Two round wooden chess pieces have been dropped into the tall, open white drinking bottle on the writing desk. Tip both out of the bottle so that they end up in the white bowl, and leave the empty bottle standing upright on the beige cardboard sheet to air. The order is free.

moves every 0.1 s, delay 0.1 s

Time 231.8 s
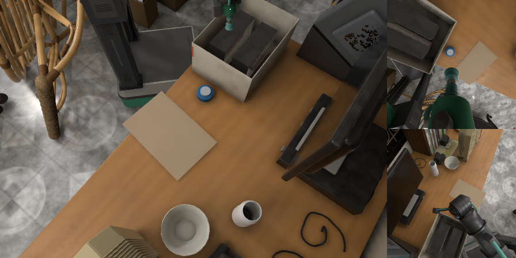C568 R524654386514599490511488401040e507614412

hold
R500503494498499498500
R499509484495498496500
R498516471492497493500
R497521459488496489500
R497525452486496487500
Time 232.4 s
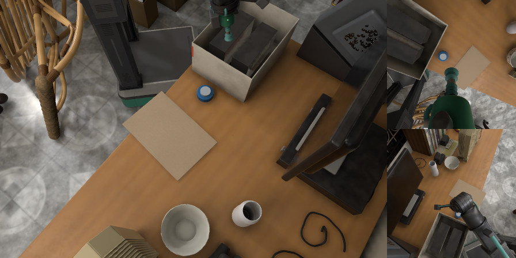C568 R523660375524595480514476404040e503621406

R497526450485495487500
R497525451485495487500
R496525450485495487500
R496525451485495487500
R497526451485495487500
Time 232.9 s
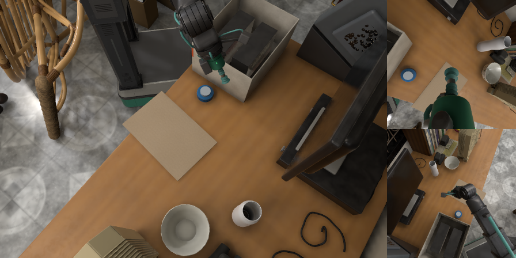C568 R522673348548578460513449415040e492639391

R497526451485496488500
R497526450485496487500
R497526450485495487500
R496526451485495487500
R497526451485495487500
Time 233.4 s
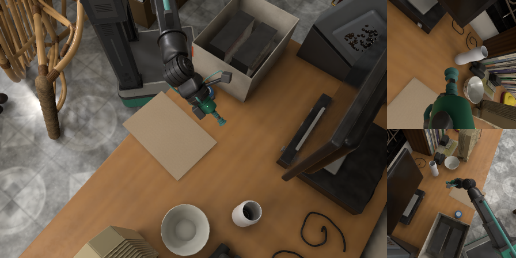C568 R520687322567552448504426433040e483661372

R497526451485495487500
R497525452485495488500
R497525451485495487500
R498525451485495487500
R497526451485495487500
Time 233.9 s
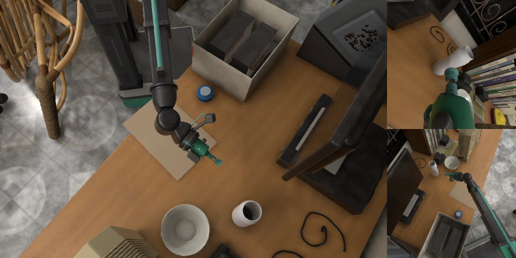C568 R519701296581520445490412454040e477687347

R497522457487496489500
R498517466490497491500
R499509481494498495500
R499503492497499498500
hold
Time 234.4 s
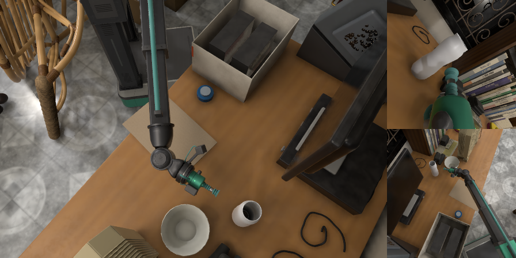C568 R518708281585500447480408468040e474703331

hold
R502500500500500500460
R510500496
R519500491
R526500486
R529500485
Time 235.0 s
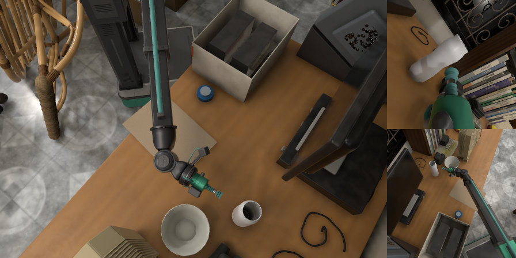C568 R523708279585500447480408468000e480703328

R525500486
R518500490
R512500493
R508500495
R504499497
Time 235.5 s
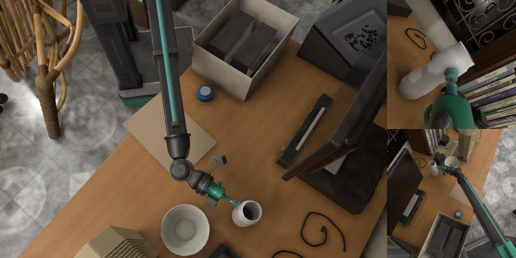C568 R533709273585500447480408468000e488703322

hold
R501497500
R500494501
R500488500
R500484500
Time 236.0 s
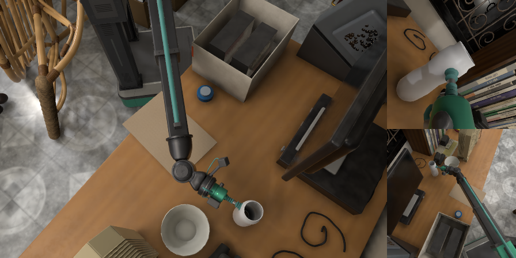C568 R534707273585500447480408467000e489701322

R500482500
R500483501
R500489500
hold
hold
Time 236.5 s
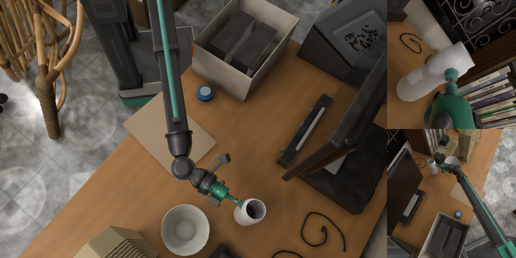C568 R534700273585500447480408467000e489695322

hold
R496499500503501498500
R493499500507503495500
R488499499511505492500
R485500499513507490500
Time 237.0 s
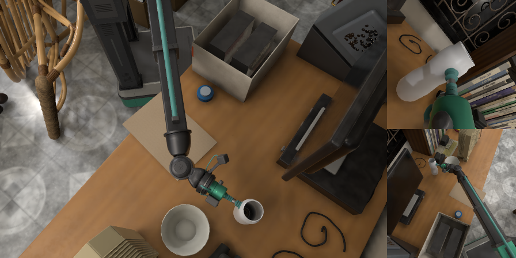C568 R530700272582500443471414458000e487695324

R483501499515507489500
R483501499515507489500
R484501499514508488500
R484502499514508488500
R484503499514507488500
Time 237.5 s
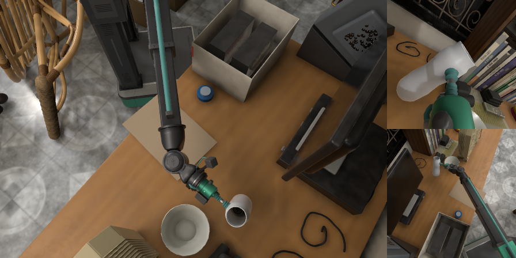C568 R522700272575500434451433445000e483696328

R483503498514507487500
R483504499513507487500
R484505499512507487500
R484505499512508486500
R483505499512508485500
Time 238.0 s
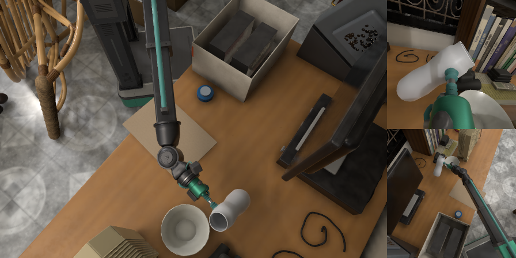C568 R513703271564500424428465440000e479698332

R483506499512507485500
R483507498512507485500
R484507498511507485500
R484507499510507485500
R484508499510507485500
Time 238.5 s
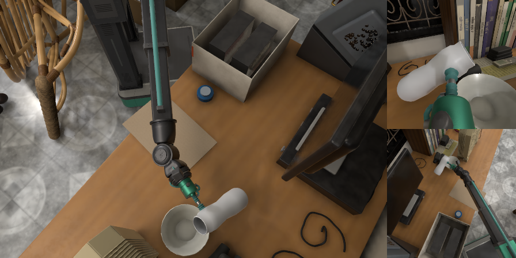C568 R505706270555500417417495445000e476701335

R484509499510507485500
R487508499508506487500
R490506500505505490500
R495502500503503495500
R498500500
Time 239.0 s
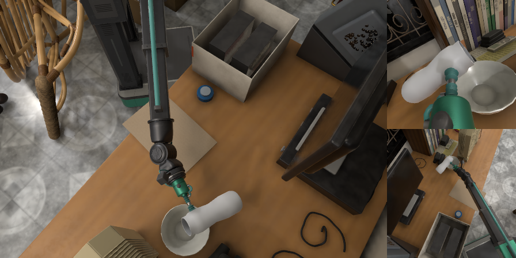C568 R499710270547500412413518454000e474704337

hold
hold
R498503499502500496500
R496505498504500491500
R495507497507500486500
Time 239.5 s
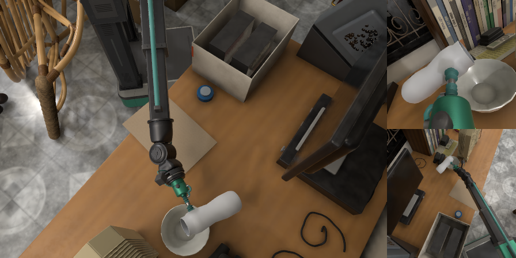C568 R498711269547500412415527455000e473705336

R495506497509499483500
R497504499511499480500
R499502500512500477500
R500500500513501475500
R500500500513500475500
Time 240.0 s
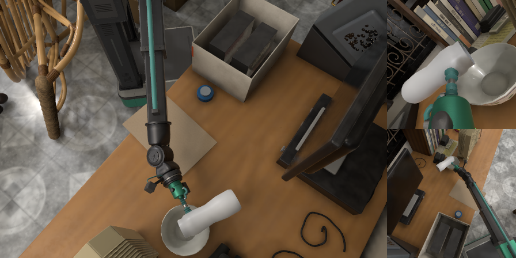C568 R497713269547500412431563463000e472707335

R500500500513500476500
R500500500513500476500
R501499500513500476500
R500499500512500477500
R500500500512500478500
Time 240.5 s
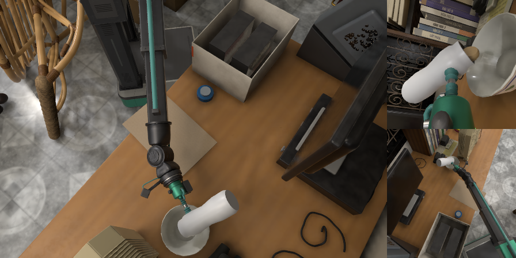C568 R497713269547500412465592481000e472706335

R500500500512500479500
R500500500510500480500
R500499501509500482500
R500500500508499486500
R500500500506499489500
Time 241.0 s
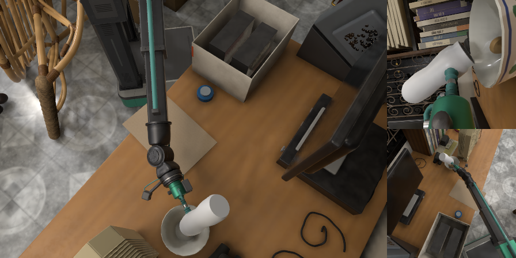C568 R497713269548500412500600500000e472706335

hold
R500500500499500501500
R500499500493500512500
R500499500488500523500
R500500500482500534500
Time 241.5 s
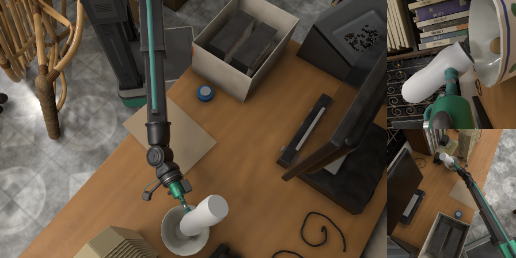C568 R497713269548500412481598490000e472706335

R500500500478500541500
R500500500478500540500
R500500500482501533500
R500500501487500524500
R501500501492500515500
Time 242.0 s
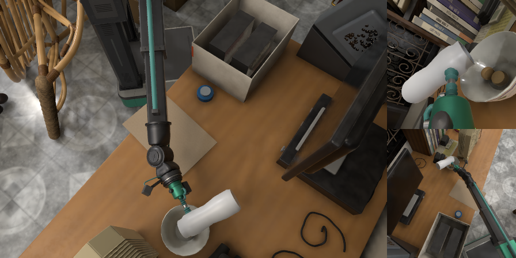C568 R497713269548500412433565464000e472707335

R500499500
R500499500499500502500
hold
R500500500
R500500500500500500500
R500497501498500503500
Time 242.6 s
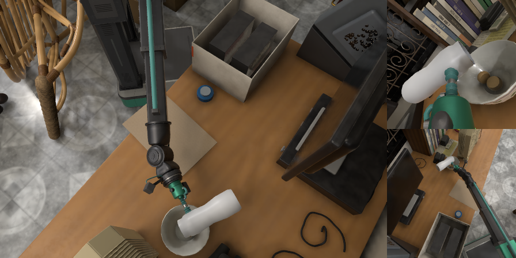C568 R497713269548500412429559462000e472706335

R499493503496500507500
R497489510494500512500
R495487517492500515500
R494486525491500516500
R492485530491500517500
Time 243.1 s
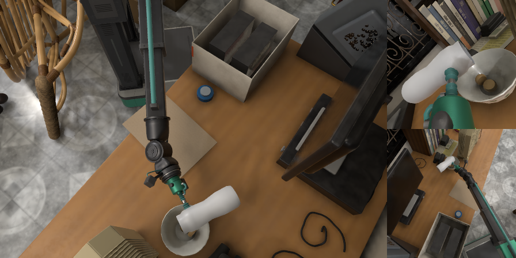C568 R495708274548500412420541457000e470702342

R491486533491500517500
R491487532491500516500
R491489533491500517500
R491489533491500517500
R490490533491500516500
